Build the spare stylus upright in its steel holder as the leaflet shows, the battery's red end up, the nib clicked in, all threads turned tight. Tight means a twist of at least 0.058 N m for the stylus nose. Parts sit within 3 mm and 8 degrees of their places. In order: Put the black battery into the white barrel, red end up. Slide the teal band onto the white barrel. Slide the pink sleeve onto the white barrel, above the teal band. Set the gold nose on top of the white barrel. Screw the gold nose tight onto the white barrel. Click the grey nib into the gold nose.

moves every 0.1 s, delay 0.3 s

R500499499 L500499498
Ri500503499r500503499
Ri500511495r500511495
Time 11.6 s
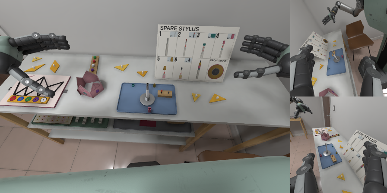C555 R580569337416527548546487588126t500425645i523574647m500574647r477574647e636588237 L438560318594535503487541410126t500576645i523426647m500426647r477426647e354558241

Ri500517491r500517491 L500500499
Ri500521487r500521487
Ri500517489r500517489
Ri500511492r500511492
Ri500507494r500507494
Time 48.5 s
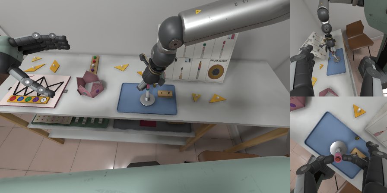C555 R503617349482595525577498563016t500481629i523577645m500515630r477578645e582517320 L438560318594535503487541410126t500576645i523426647m500426647r477426647e354558241

R504494507495514497500t500498500i500514492m500504500r500514492e486495502
R505501509493516497500i500514491r500513491e484499504
R505503508493516497500i500511492r500510492e484502505
R505504507493516497500i500508494r500506495e485506506
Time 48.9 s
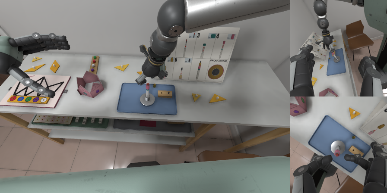C555 R504609350486596524582498557028t500476628i523588639m500522630r477589639e581511318 L438560318594535503487541410126t500576645i523426647m500426647r477426647e354558241

R505504506493516498500r500503497
R504505505493515498500i500502498r500504496
R504505506493515498500
R505505507493516499500r500503498
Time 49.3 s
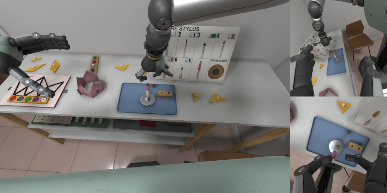C555 R506610354496599514595499532029t500476628i523602630m500522630r477600632e574512320 L438560318594535503487541410126t500576645i523426647m500426647r477426647e354558241

R505507507494516500500i500503497
R507509510495512500500r500503497
R508514514496508500500i500504496
R511522521498505500500
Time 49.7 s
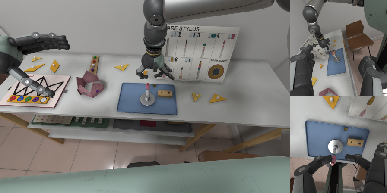C555 R507613356500600505599500512029t500476628i523599632m500522630r477601631e571515322 L438560318594535503487541410126t500576645i523426647m500426647r477426647e354558241

R513531526i500504496
R513539525i500504496
R511541520
R508538512
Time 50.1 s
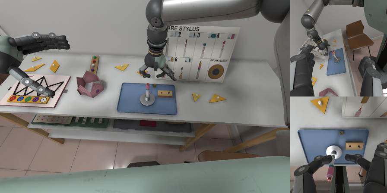C555 R511621364500600500600500501029t500476628i523599632m500522630r477603629e569521324 L438560318594535503487541410126t500576645i523426647m500426647r477426647e354558241

R504530505
R502519501
R501509500
hold
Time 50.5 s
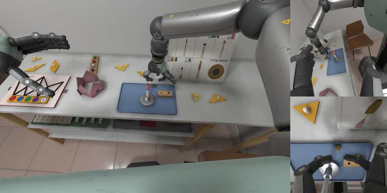C555 R515639372500600500600500501029t500476628i523599632m500522630r477603629e566534328 L438560318594535503487541410126t500576645i523426647m500426647r477426647e354558240

hold
hold
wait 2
R500505498
R500511498
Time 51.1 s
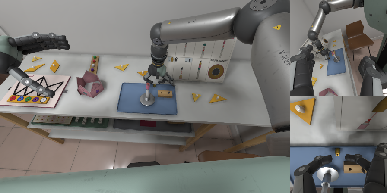C555 R515642372500600500600500501029t500476628i523599632m500522630r477603629e566536328 L438560318594535503487541410126t500576645i523426647m500426647r477426647e354558241

R500513498
R500512499t500502500i500503497m500499500
R501510499t500501500r500500501
R501507499t500503499i500501499m500495498r500497503
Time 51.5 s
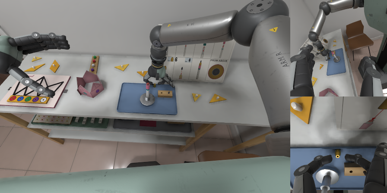C555 R514646372500600500600500501029t500476628i523599632m500522630r477603629e565538329 L438560318594535503487541410126t500576645i523426647m500426647r477426647e354558241

R501503499t500502500i500504497m500498500r500499500
Rt500501500m500498500r500499501
R501500499t500500501m500500501r500502498
Rt500503501m500497501
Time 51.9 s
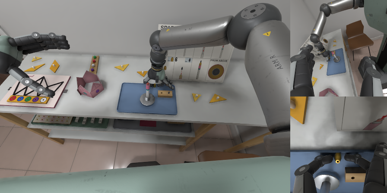C555 R514649372500600500600500501024t500478628i523598633m500519629r477601631e564540329 L438560318594535503487541410126t500576645i523426647m500426647r477426647e354558241

Rt500504501m500496501
Rt500505500m500495500
Rt500504500m500495500
Rt500504500m500495500
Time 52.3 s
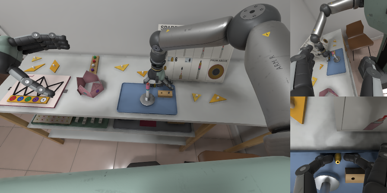C555 R514649372500600500600500501022t500479629i523602629m500518630r477601631e564540329 L438560318594535503487541410126t500576645i523426647m500426647r477426647e354558241

Rt500499500m500499500
Rt500500498i500499501m500497498r500501499
Rt500502497i500496504m500494496r500498501
Rt500504497i500494505m500493496r500495504
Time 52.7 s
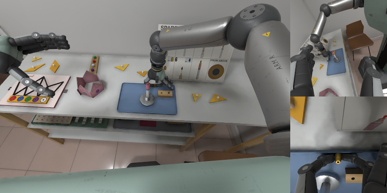C555 R514649372500600500600500501014t500483630i523602629m500514631r477601631e564540329 L438560318594535503487541410126t500576645i523426647m500426647r477426647e354558241

Ri500494505r500493506
Rt500505498i500494505m500493497r500493506
Ri500494505r500492506
Ri500493505
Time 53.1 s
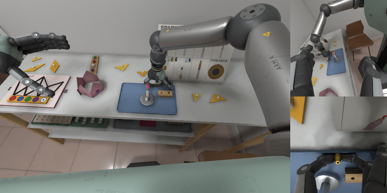C555 R514649372500600500600500501012t500482628i523598633m500513630r477598633e564540329 L438560318594535503487541410126t500576645i523426647m500426647r477426647e354558241

Rm500493497
R499499499
R499493499i500496503r500493505
R500484499500499501500
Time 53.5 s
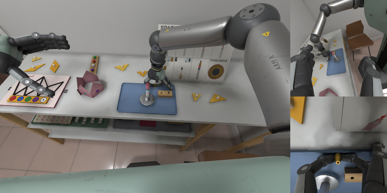C555 R515649372501600500600499501012t500483628i523591638m500512630r477596635e564540329 L438560318594535503487541410126t500576645i523426647m500426647r477426647e354558241

R501471498500493501500
R501459498500486501500i500499500
R500453496500479501500e501464492
R499451494500473500500e499462490
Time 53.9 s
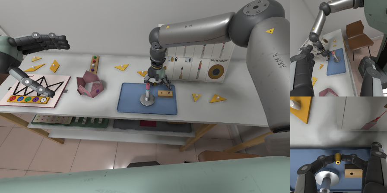C555 R514642371501600500600499506012t500483628i523588641m500512630r477587642e565535328 L438560318594535503487541410126t500576645i523426647m500426647r477426647e354558240

R497453491500471500500i500497502
R496456487500470500500i500495503
R494461480500470500500
R491466473500471500500i500498501
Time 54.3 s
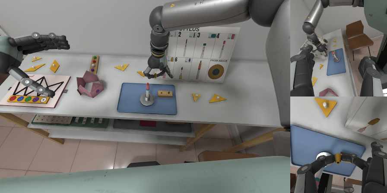C555 R513624370500600500593500537012t500483628i523587641m500512630r477586642e566523325 L438560318594535502487541410126t500576645i523426647m500426647r477426647e354558241

R487477464500472500500
R485489458500474500500i500499500
R487501464500480500500
R492510476499487500500
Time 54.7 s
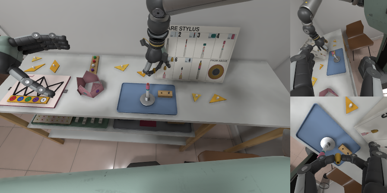C555 R509608359500600501564499577012t500483628i523583643m500512630r477586642e567507318 L438560318594535502487541410126t500576645i523426647m500426647r477426647e354558241

R496511487i500497501
R500507496
R501503499500500501500i500496501m500492496
hold
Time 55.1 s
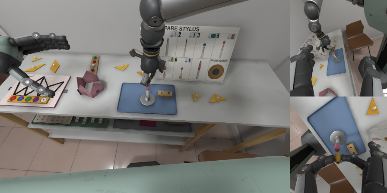C555 R505611347501600500546500589012t500483628i523581644m500512630r477586642e567506318 L438560318594535503487541410126t500576645i523426647m500426647r477426647e354558241

hold
hold
hold
hold
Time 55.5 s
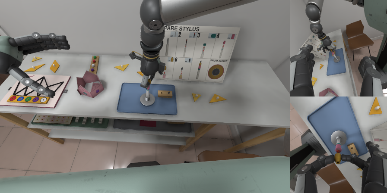C555 R505612347500600500546500589012t500483628i523577645m500512630r477586642e567507318 L438560318594535503487541410126t500576645i523426647m500426647r477426647e354558241

hold
R500500500
R499501501501500500500
R498502502502500499500
R498503501
R499504500
R501504500
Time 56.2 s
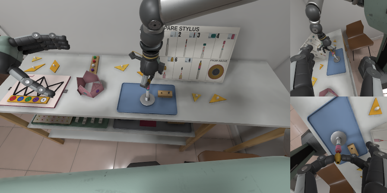C555 R504612348500600501546499589012t500483628i523577645m500512630r477586642e566507318 L438560318594535503487541410126t500576645i523426647m500426647r477426647e354558241

R501504500
R501505499
hold
R501501499
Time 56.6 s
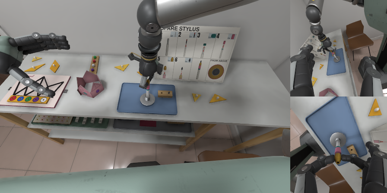C555 R503614348501600501546498589012t500483628i523577645m500512630r477586642e565508319 L438560318594535503487541410126t500576645i523426647m500426647r477426647e354558241

hold
hold
R502500498500521500500
R502499498500542500500
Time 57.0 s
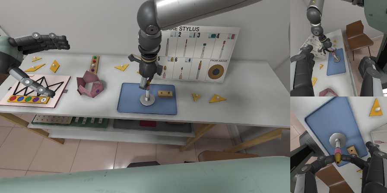C555 R503615349501600502546498589012t500483628i523577645m500512630r477586642e565509319 L438560318594535503487541410126t500576645i523426647m500426647r477426647e354558241

R502499498500550500500
R502499499500550500500e501509504
R502499499500550500500
R501499498500551500500
